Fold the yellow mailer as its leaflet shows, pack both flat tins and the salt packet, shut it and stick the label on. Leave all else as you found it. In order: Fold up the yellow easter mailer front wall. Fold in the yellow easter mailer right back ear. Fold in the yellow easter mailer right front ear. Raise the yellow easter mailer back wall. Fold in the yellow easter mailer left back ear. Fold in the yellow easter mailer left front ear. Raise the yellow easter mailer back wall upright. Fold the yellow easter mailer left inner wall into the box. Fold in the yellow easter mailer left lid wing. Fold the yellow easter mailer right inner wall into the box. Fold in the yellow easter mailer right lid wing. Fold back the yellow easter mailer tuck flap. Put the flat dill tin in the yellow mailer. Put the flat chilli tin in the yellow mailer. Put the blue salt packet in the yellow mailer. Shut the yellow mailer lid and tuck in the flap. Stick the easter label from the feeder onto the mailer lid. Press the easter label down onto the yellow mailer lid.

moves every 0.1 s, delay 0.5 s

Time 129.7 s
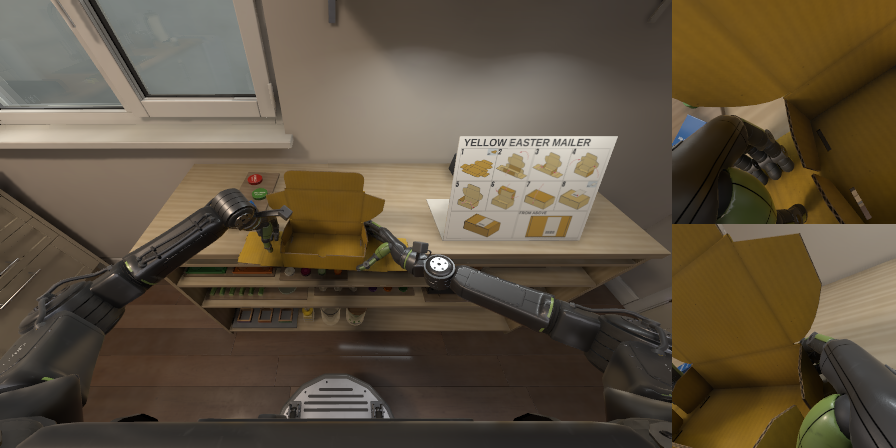C549 R514634342408539506503491600096t515478617i521621614m504616620r488616616l472610598e612598267 L452637347503598481498482402032t515476624i521430625m504429625r488429622l473427609e395595280 E500549

Rt500512504i500492504m500491502r500497501
L500511499m501491503
Rt500513504i500491504m500490502r500496502 L500506499
L500502499498500499500
Rt500514504i500490504m500489502r500495502 L500499499499499497500
Rr500494502 L499498498502498494500i500491500m500496501
L500498497505497491500i500499500m500498501
R498501498t498512504r500493503 L500498496508495488500i499513499m499500500
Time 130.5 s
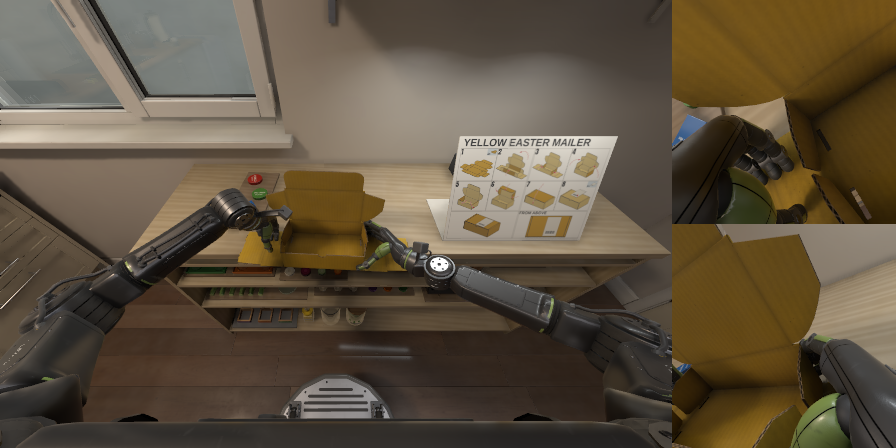C549 R514633342408539507503490599096t514478617i521620614m504615621r488614617l472610598e612598267 L452637347502598481498481402032t515476624i521429626m504429625r488429622l473427609e395595280 E500549

R498502498 L500498495509495487500i499516499m500502500
L500497495509495487500i499514499m500505498
R500503498t497512504i499492504r500491503 L500497496508495487500m500506498
L500498497506496490500m500505498
L500499498503498495500
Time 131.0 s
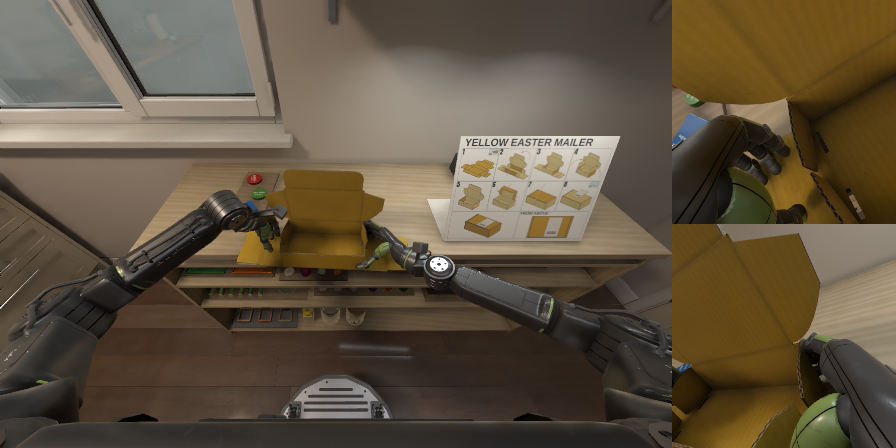C549 R514633341408539507503490599096t516479618i521619614m505615621r488614617l472610598e612598265 L453636345513598486500486401044t515476624i522413627m504422628r488429622l473427609e391596273 E500549

Li500501500
Rr500490504
hold
L504499500
L511499502501500500500
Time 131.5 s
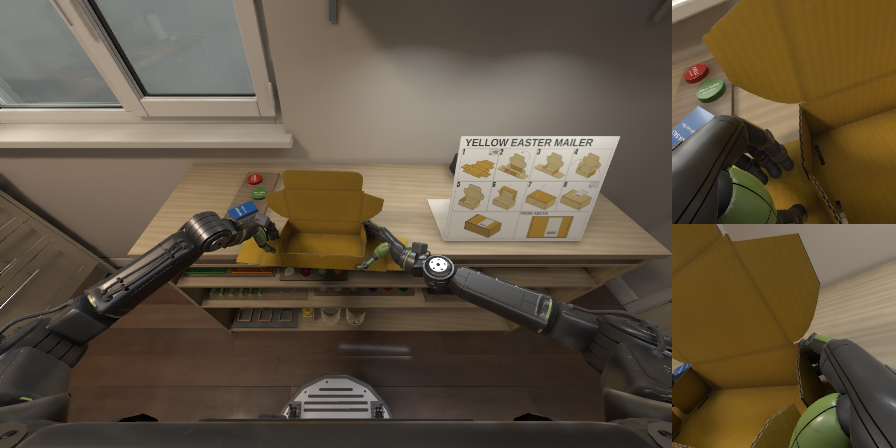C549 R514634341408539507503490599096t516479618i521619614m505615621r488614618l472610598e612598265 L454635344534594502507499400032t515476624i521429626m504429626r488429622l473427609e386598263 E500549

L514499503
L512499501
L510499500
L511499498t501500500e505502506
L510499498e504501505
R499503498498499501500t496512504i500493504r499491503 L508499498t503501500i501499500e503501503
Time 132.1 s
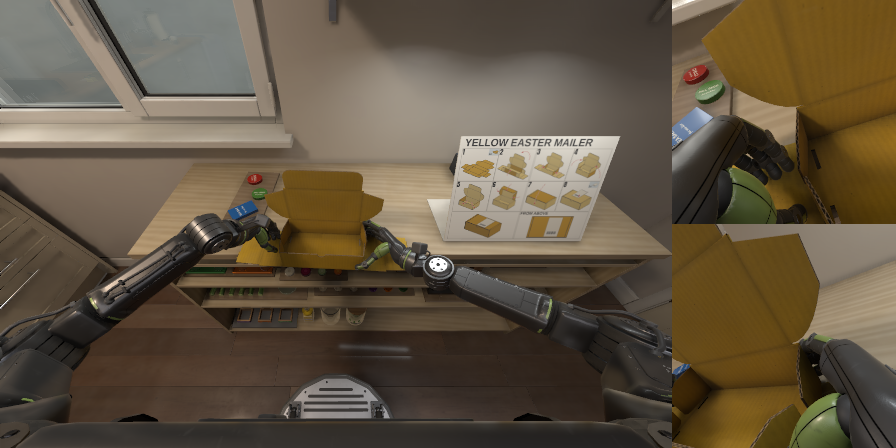C549 R514634341408539507503490599096t516478618i521619615m505615621r488613619l472610598e612598265 L457635345534594502507500400032t515476624i521430626m504429626r488429622l473427609e389600265 E500549

hold
Lt504502501i502499500
R497503498
L506499498t505502501
L507499498
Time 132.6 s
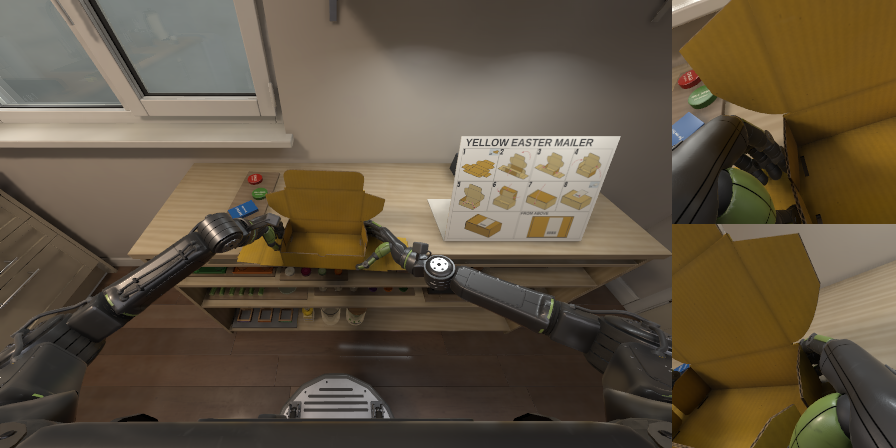C549 R515634341408539507504490599096t516478617i521619615m505615621r488613619l472610598e612598265 L460635346533594503508500400031t513476624i520430625m504429626r488429622l473427609e391601267 E500549

L509499498
L509499498t505502501i502498501
L508499498
Lt506503501
Lt506503500i502497500
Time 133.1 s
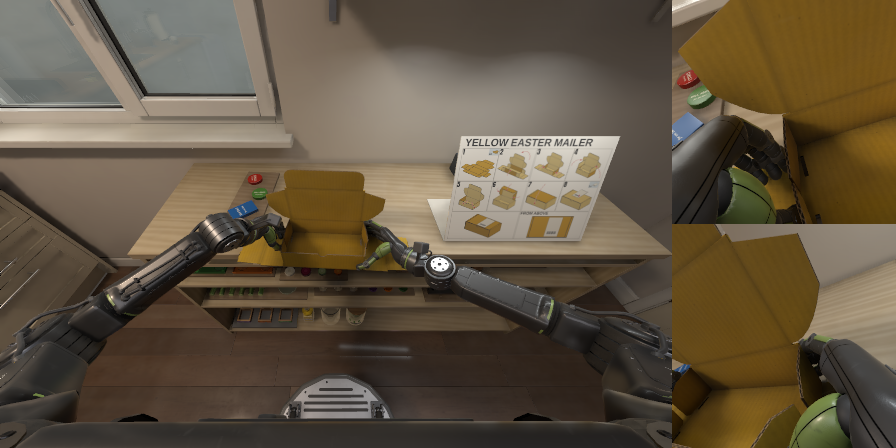C549 R515634342408539507504490599096t515478617i521620615m505615621r488613619l472610598e612598265 L460635346533594503508500400031t513476624i520430625m504429626r488429622l473427609e391601267 E500549

Lt506504500
Lt507504500i503497500
L502497499t507508501i503494501m500497500r500497500l500497500
L494494499t507508501i503493501
L488491497502504499500t506508501r500498500
L484490494506508500500t504505500i499498500
L484491491508512500500t499500500i498502500
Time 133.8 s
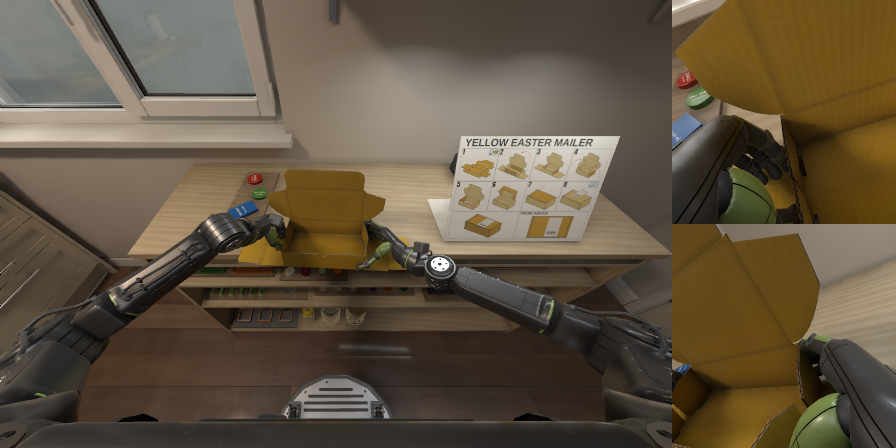C549 R515634342408539507504490599096t515478617i521620615m505615621r488613619l472610598e612598265 L461635346533594503508500400031t514476624i521430625m504429626r488429622l473427609e391601268 E500549

L485492490510515499500t495497500
L486492490511516499500t495496500
L487493489510516499500i499501500
L488493489510516499500
Ri500493503m499489502r500491503 L488493490510516499500
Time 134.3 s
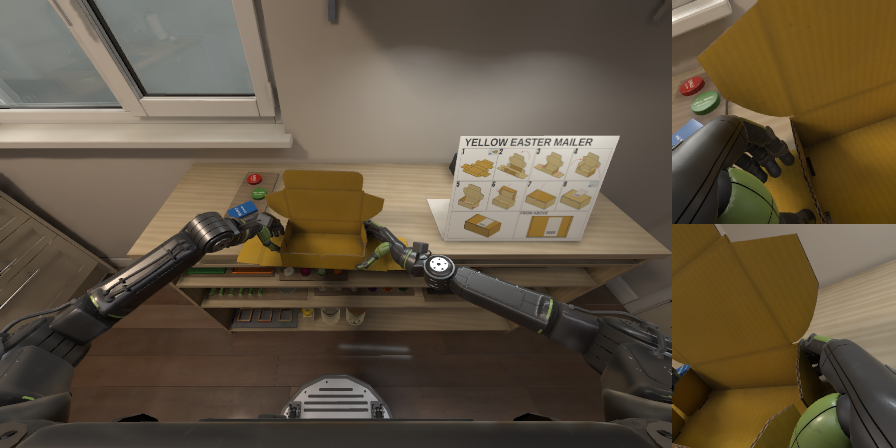C549 R514634341408538507503490599096t515478617i521620615m505615621r488613619l472610598e611598265 L456632345534594504502504400044t520484625i523424626m504427626r488426622l473424609e386597264 E500549

L488492490510515499500
L488492490510514499500
L488494491509514500500
L489494492509513500500e495492489
L490493492509513499500e498503487
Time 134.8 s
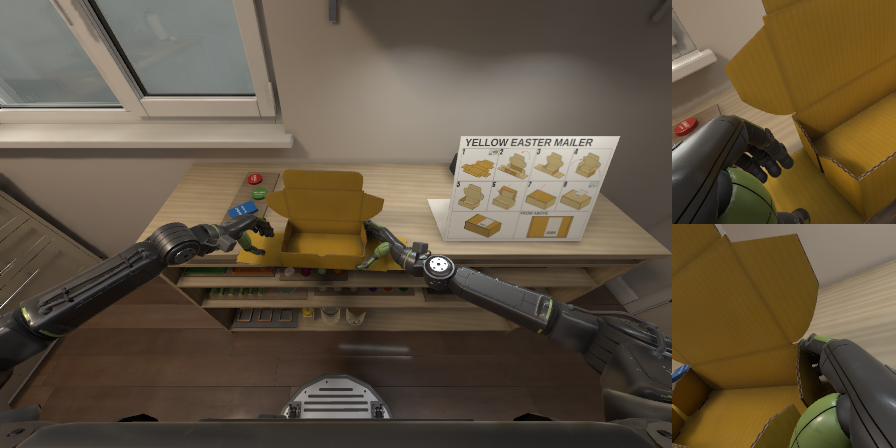C549 R514634341408538507503490599096t515478617i521620615m505615621r488613619l472610598e612599265 L449628339538592512471525408039t515481625i521426626m504426626r488426622l473424609e374583252 E500549

L489493491509515499500
L488493490510516499500
L489495487512512497500
L490500484513507494500e503516475
L492505481514502492500e507525467
